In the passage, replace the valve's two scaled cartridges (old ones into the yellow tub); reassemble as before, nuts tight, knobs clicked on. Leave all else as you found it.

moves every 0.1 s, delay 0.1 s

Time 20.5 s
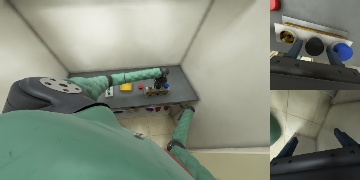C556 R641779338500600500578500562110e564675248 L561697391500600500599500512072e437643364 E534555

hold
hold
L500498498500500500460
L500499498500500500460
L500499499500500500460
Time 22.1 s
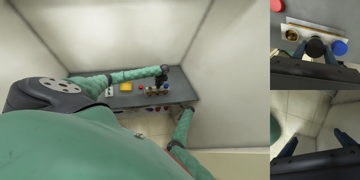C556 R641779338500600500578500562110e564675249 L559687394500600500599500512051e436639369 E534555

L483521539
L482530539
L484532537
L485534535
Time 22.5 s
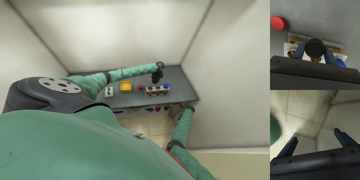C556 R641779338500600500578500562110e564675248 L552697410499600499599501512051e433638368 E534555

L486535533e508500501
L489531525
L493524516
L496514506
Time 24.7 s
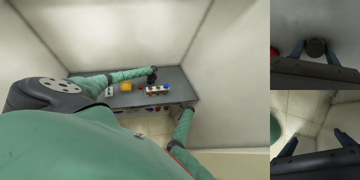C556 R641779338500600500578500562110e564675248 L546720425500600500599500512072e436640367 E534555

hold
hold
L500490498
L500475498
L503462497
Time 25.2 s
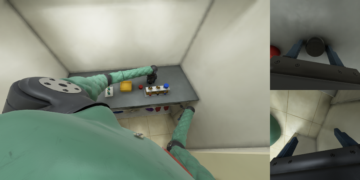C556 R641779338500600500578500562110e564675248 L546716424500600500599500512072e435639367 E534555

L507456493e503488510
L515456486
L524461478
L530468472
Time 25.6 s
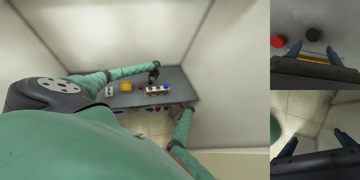C556 R641779338500600500578500562110e565675248 L551700421500600500599500512072e434636370 E534555

L533472470
L535476468
L535480467e531502501
L536482467
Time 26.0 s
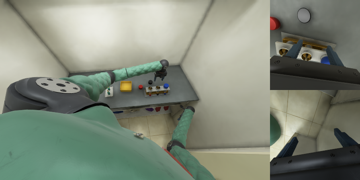C556 R641779338500600500578500562110e564675248 L567689406500600500599500512072e445637370 E534555

L536485468
L532491470
L524499476
L515502484
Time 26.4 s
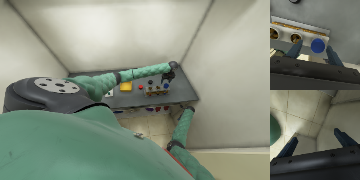C556 R641779338500600500578500562110e564675248 L580685395500600500599500512072e456639369 E534555

L506501493
hold
hold
hold
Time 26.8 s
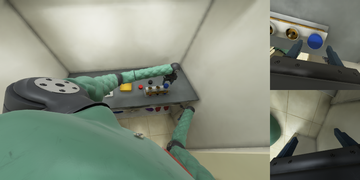C556 R641779338500600500578500562110e564675248 L581686393500600500599500512072e458640368 E534555

hold
L501511498
L501523498
L500525499
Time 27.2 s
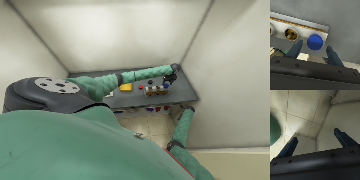C556 R641779338500600500578500562110e564675248 L582691393500600500599500512072e458641367 E534555

L500519500e505502497
L500510499
hold
hold
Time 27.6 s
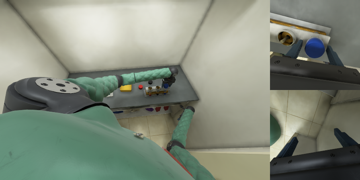C556 R641779338500600500578500562110e564675248 L581697393500600500599500512072e458642366 E534555

hold
L500498498500500500460
L500498499500500500460
L500498499500500500460
L500499499500500500460
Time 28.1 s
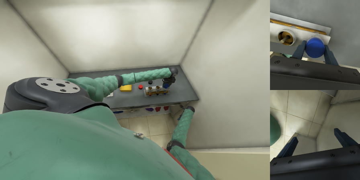C556 R641779338500600500578500562110e564675248 L581697393500600500599500512051e458642366 E534555

L500499499501500500490
L500499499501500500490
L500494499500500500490
L500487499
L500478499500501500500
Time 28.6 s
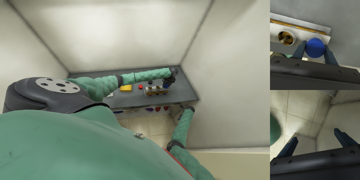C556 R641779338500600500578500562110e564675248 L581695393500600500599500512051e458642366 E534555

L500474498500502500500
L500478503500506500500
L499485510500513500500
L498497519500517500500
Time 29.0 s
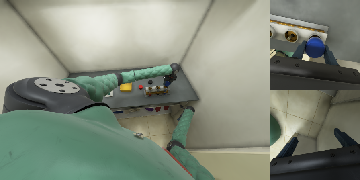C556 R641779338500600500578500562110e564675249 L581687396500600500600500501051e458638369 E534555

L498509527500518500500
L498519531500519500500
L497523530500519500500
L497526530501519500500e512490507
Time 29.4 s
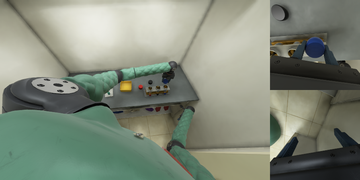C556 R641779338500600500578500562110e564675248 L580694408500600499597500474051e459634372 E534555

L497528527501519500500
L498529526501519499500
L498530523500518499500
L498527517501518500500
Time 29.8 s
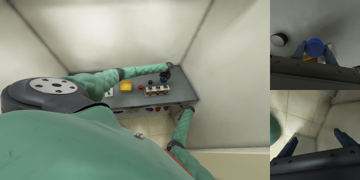C556 R641779338500600500578500562110e564675248 L579707420500600500586500448051e462632374 E534555

L499522510501519500500
L500513505501515500500
hold
hold
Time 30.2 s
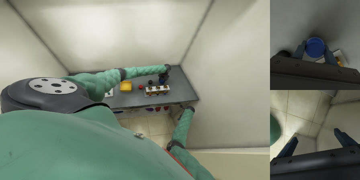C556 R641779337500600500578500562110e564675248 L579714423500600501573500432051e464632374 E534555

L500498498500500500500
hold
hold
L500503499
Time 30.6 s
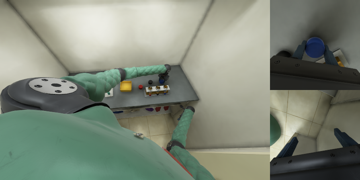C556 R641779338500600500578500562110e564675248 L579714423500600500573500432051e465632374 E534555

L500509499
L500512498
L500510498
L500505498
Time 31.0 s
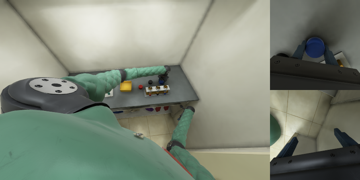C556 R641779338500600500578500562110e564675248 L579719423500600500573500432051e466633372 E534555

hold
hold
L500499499500500500521
hold
hold
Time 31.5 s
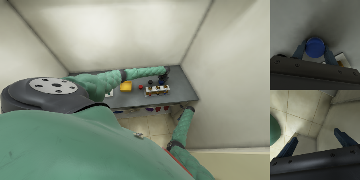C556 R641779338500600500578500562110e564675248 L579720423500600500573500432051e466633372 E534555

hold
hold
hold
L500490498500504500500
L500475499500510500500
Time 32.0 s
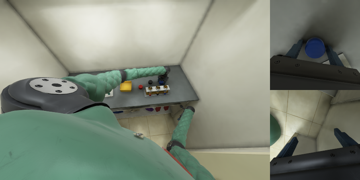C556 R641779338500600500578500562110e564675248 L579720423500600500573500432072e466633372 E534555

L498461496500514500500e496484513
L496454491500515500500e490482514
L491455483500516500500e484485512
L485459472500516500500
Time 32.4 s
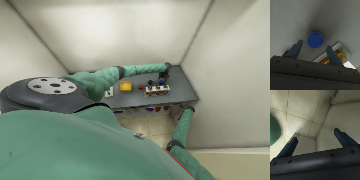C556 R641779337500600500578500562110e564675248 L577704421500600501558500418072e458626378 E534555

L481466465500516500500
L479472461500516500500
L478478458499515501500
L477483457499515501500
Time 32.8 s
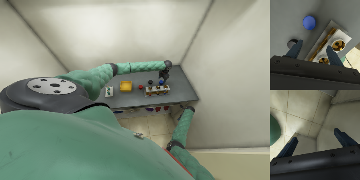C556 R641779338500600500578500562110e564675248 L569690406501600501537501407072e444624380 E534555

L478490460499516501500
L483499468499516500500e486497500
L490503480499512500500
L496502491500506500500
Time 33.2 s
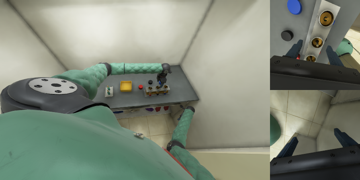C556 R641779338500600500578500562110e564675248 L562688393500600500517500401072e436623380 E534555

hold
hold
hold
L500509499500500500510
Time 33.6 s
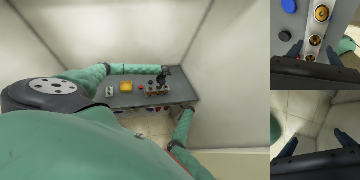C556 R641779338500600500578500562110e564675248 L561689391500600500511500401072e435622380 E534555

L500519499
L500525498
L500525499
L500521499
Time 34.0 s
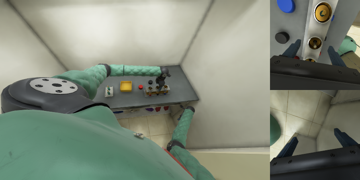C556 R641779338500600500578500562110e564675248 L561697391501600500511500401082e436626378 E534555

L500515499
L500508498
L500502498
hold
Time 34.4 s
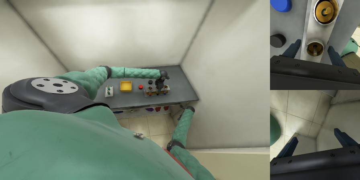C556 R641779338500600500578500562110e564675248 L560704391500600500511500401082e436628377 E534555

hold
L500498499500500500460
L500498499500500500460
L500498499500500500460
L500499498500500500460
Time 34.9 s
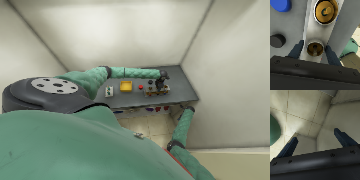C556 R641779338500600500578500562110e564675248 L561703391501600500511500401059e436628377 E534555

L500499498500500500490
L500499498500500500490
L501494499500500500490
L501485499
L500473499
L500462498
